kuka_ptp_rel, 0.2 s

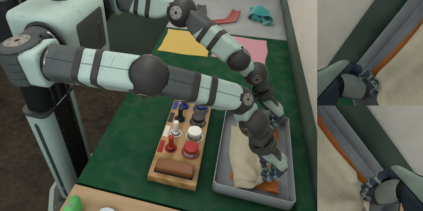R joints 96 2 41 43 37 -14 -32, 685 -127 35, -14 -1 -99, 99 1 -14, 0, tips 16 38 104, 18 49 106, 4 35 102, -11 38 102. L joints 97 -12 18 40 24 -25 -6, 685 66 35, -14 0 -99, -99 -2 14, 0, tips 19 -44 100, 18 -53 106, 4 -33 102, -11 -38 102. Torso joints 737. Base. Camera 529 -642 681, -22 72 -66, 96 29 -1

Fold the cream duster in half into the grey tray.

R: PTP_REL {A1 -0.14, A2 -0.21, A3 -0.11, A4 -0.43, A5 0.04, A6 -0.36, A7 -0.06}
L: PTP_REL {A1 0.04, A2 0.07, A3 0.04, A4 0.14, A5 -0.03, A6 0.10, A7 -0.01}
